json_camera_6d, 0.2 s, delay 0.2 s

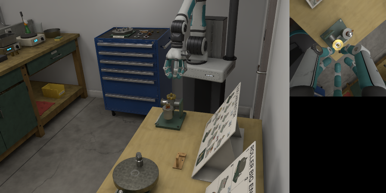R 159 -111 1447, -6 97 23, -93 -14 34, 36, tips 0 -26 147, 25 -8 146, 15 21 147, -15 21 146, -25 -8 147. Base. Camera 831, -7 -88 -46
{"arm": {"position": [0.159, -0.111, 1.447], "rotation": [-0.364, 0.197, -0.910, -0.930, -0.137, 0.342], "gripper": 0.036, "thumb": [0.000, -0.026, 0.147], "index": [0.025, -0.008, 0.146], "middle": [0.015, 0.021, 0.147], "ring": [-0.015, 0.021, 0.146], "little": [-0.025, -0.008, 0.147]}, "base": [0.000, 0.000, 0.000]}

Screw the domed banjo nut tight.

{"done": true}
